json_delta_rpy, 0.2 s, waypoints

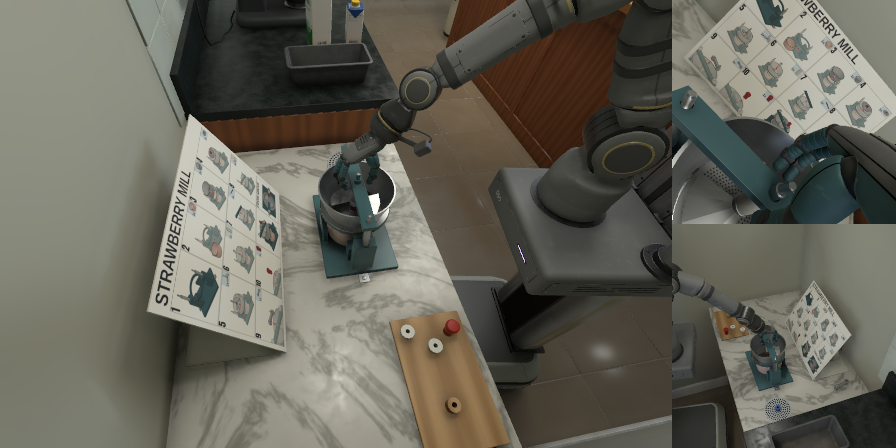R 509 -19 180, -5 0 -100, 98 17 -5, 38, tips 13 14 104, 20 65 105, 5 65 105. Base. Camera 566 455 666, -2 -60 -80, -100 0 3

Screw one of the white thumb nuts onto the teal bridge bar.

{"arm": {"position": {"x": -8.4, "y": 21.7, "z": 23.1}, "rotation": {"roll": 0.0, "pitch": 0.0, "yaw": 3.8}, "grip": 0.48, "thumb": {"thumb_x": 0.2, "thumb_y": -0.6, "thumb_z": 0.0}, "index": {"index_x": 0.0, "index_y": 0.1, "index_z": 0.0}, "middle": {"middle_x": -0.1, "middle_y": -0.5, "middle_z": 0.0}}, "base": {"forward": -0.1, "left": 0.0, "turn_left": 0.0}}
